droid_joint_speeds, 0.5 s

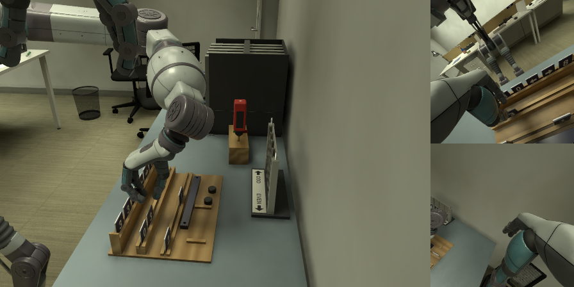R joints 16 124 23 119 101 -58 45, 605 -339 1339, 0 0 -100, 100 0 0, 119, tips 21 -14 152, 30 130 154, 6 130 155. L joints 106 21 -102 89 119 -89 -113, 578 -21 906, 0 0 -100, 100 4 0, 15, tips 21 -40 153, 30 -75 154, 5 -76 155. Torso joints 490. Base. Camera 808 -720 1433, -7 88 -47, 100 8 0

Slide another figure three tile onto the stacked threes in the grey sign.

[0.00, 0.00, 0.00, 0.00, 0.00, 0.00, 0.00, 0.00, 0.000, 0.000, 0.000, 0.000, 0.000, 0.000, 0.000, 0.000, 0.000, -0.04, -0.03, -0.03, -0.01, -0.05, 0.01, -0.06, 0.88, 0.000, 0.000, 0.000, 0.000, 0.000, 0.000, 0.000, 0.000, 0.000, 0.000, 0.000, 0.000, 0.000]
